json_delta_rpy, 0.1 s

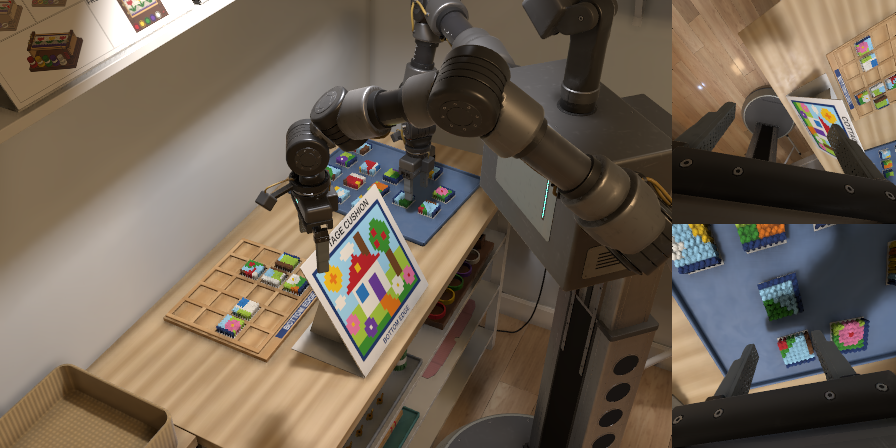R 101 -590 74, 0 0 -100, -82 -58 0, 65. L 535 -19 435, 0 0 -100, 0 -100 0, 110. Base. Camera 786 1043 1330, -21 -76 -61, -96 29 -3

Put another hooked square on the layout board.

{"right": {"position": {"x": -20.1, "y": -5.3, "z": -2.7}, "rotation": {"roll": 0.0, "pitch": 0.1, "yaw": -0.4}}}
